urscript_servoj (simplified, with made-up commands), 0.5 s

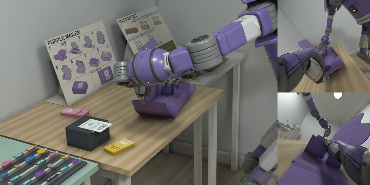R joints 55 41 -56 74 140 -55 -100, 444 -81 779, -1 63 -78, 18 76 62, 30, tips 49 104 79, 27 143 97, 4 154 102, -17 142 101. L joints 98 61 -91 72 146 -75 -101, 475 262 910, -3 -34 -94, 8 94 -34, 26, tips 15 -26 124, 21 -67 125, 4 -67 125, -12 -69 122. Torso joints 435. Base. Camera 42 1823 1548, 26 -90 -36, -96 -26 -5
right: servoj([0.9532, 0.7221, -0.9749, 1.2881, 2.4382, -0.9583, -1.7535])
right: rq_move(176)
right: set_thumb([0.049, 0.104, 0.079])
right: set_index([0.027, 0.143, 0.097])
right: set_middle([0.004, 0.154, 0.102])
right: set_ring([-0.017, 0.142, 0.101])
left: servoj([1.7132, 1.0677, -1.5848, 1.2637, 2.5530, -1.3047, -1.7689])
left: rq_move(186)
left: set_thumb([0.015, -0.026, 0.124])
left: set_index([0.021, -0.067, 0.125])
left: set_middle([0.004, -0.067, 0.125])
left: set_ring([-0.012, -0.069, 0.122])
set_torso([0.435])
set_base([0.000, 0.000, 0.0000])

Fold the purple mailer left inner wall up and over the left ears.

right: servoj([0.9569, 0.7042, -0.9884, 1.2509, 2.4306, -0.9691, -1.7481])
right: rq_move(168)
right: set_thumb([0.053, 0.101, 0.081])
right: set_index([0.026, 0.143, 0.097])
right: set_ring([-0.020, 0.139, 0.103])
left: servoj([1.6411, 1.0271, -1.5483, 1.1011, 2.6348, -1.4056, -1.8833])
left: rq_move(215)
left: set_thumb([0.015, -0.035, 0.122])
left: set_index([0.021, -0.061, 0.124])
left: set_middle([0.004, -0.063, 0.124])
left: set_ring([-0.012, -0.067, 0.122])
set_base([0.000, 0.000, 0.0001])
